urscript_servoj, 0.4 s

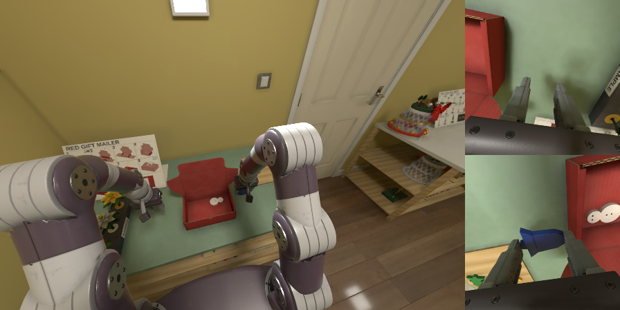R joints -2 24 2 124 -4 15 6, 451 -177 109, 26 -1 -96, -1 100 -1, 62. L joints 5 21 3 120 7 28 -10, 433 210 126, 15 -4 -99, -1 100 -4, 36. Torso joints 582. Base. Camera 24 -20 726, 73 -18 -66, -23 -97 0
servoj([-0.0408, 0.4128, 0.0263, 2.1663, -0.0677, 0.2677, 0.0966]) # right
rq_move(87) # right
servoj([0.0909, 0.3629, 0.0492, 2.0984, 0.1209, 0.4849, -0.1809]) # left
rq_move(157) # left
set_torso([0.582])
set_base([0.000, 0.000, 0.0000])

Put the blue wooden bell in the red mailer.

servoj([-0.3437, 0.3696, 0.0761, 2.1855, -0.3159, 0.2751, 0.6321]) # right
rq_move(128) # right
servoj([0.0915, 0.3635, 0.0485, 2.0988, 0.1231, 0.4845, -0.1837]) # left
set_base([0.000, 0.000, 0.0002])
